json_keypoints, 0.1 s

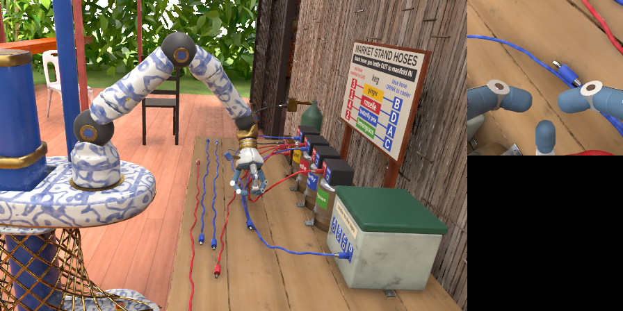R 543 -30 99, 10 -61 -79, -10 78 -61, 25, tips 0 -21 133, 18 11 132, -18 11 132. Base. Camera 404 -1018 606, 7 93 -36, 100 -4 7
{"arm": {"points": [530.7, 42.7, 193.3, 545.1, -47.8, 112.5, 540.5, -12.2, 84.6], "thumb": [0.0, -21.0, 132.7], "index": [17.7, 10.6, 132.1], "middle": [-17.6, 10.5, 132.3]}, "base": [0.0, 0.0, 0.000]}

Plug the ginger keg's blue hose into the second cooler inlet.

{"arm": {"points": [538.7, 46.6, 153.1, 541.4, -45.0, 72.4, 540.8, -8.9, 44.3], "thumb": [0.0, -21.3, 132.8], "index": [18.0, 10.9, 132.3], "middle": [-17.9, 10.8, 132.5]}, "base": [0.0, -0.1, 0.000]}
